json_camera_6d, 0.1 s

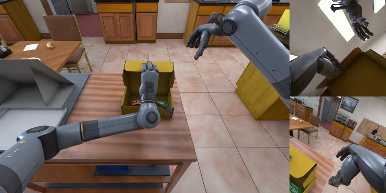R 208 -198 559, -28 61 75, -8 -79 61, 70, tips 16 3 123, 27 90 124, 6 90 125, -16 90 121. L 24 -119 576, -8 -61 79, -8 79 60, 0, tips 17 -42 123, 24 -57 125, 6 -56 124, -13 -54 120. Base. Head 0 45. Camera 1398, 0 -71 -71
{"right": {"position": [0.208, -0.198, 0.559], "rotation": [-0.958, -0.106, -0.267, -0.083, -0.787, 0.611], "gripper": 0.070, "thumb": [0.016, 0.003, 0.123], "index": [0.027, 0.090, 0.124], "middle": [0.006, 0.090, 0.125], "ring": [-0.016, 0.090, 0.121]}, "left": {"position": [0.024, -0.119, 0.576], "rotation": [0.993, 0.017, 0.118, -0.085, 0.795, 0.601], "gripper": 0.000, "thumb": [0.017, -0.042, 0.123], "index": [0.024, -0.057, 0.125], "middle": [0.006, -0.056, 0.124], "ring": [-0.013, -0.054, 0.120]}, "base": [0.000, 0.000, 0.000], "head": [-0.001, 0.785]}

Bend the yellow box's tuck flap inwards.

{"right": {"position": [0.209, -0.199, 0.562], "rotation": [-0.958, -0.109, -0.265, -0.079, -0.788, 0.610], "gripper": 0.070, "thumb": [0.017, 0.003, 0.123], "index": [0.027, 0.090, 0.124], "middle": [0.006, 0.090, 0.125], "ring": [-0.016, 0.090, 0.121]}, "left": {"position": [0.022, -0.113, 0.589], "rotation": [0.993, 0.007, 0.114, -0.080, 0.759, 0.646], "gripper": 0.000, "thumb": [0.022, -0.074, 0.107], "index": [0.022, -0.037, 0.117], "middle": [0.006, -0.045, 0.120], "ring": [-0.013, -0.052, 0.120]}, "base": [0.000, 0.000, 0.000], "head": [-0.001, 0.785]}
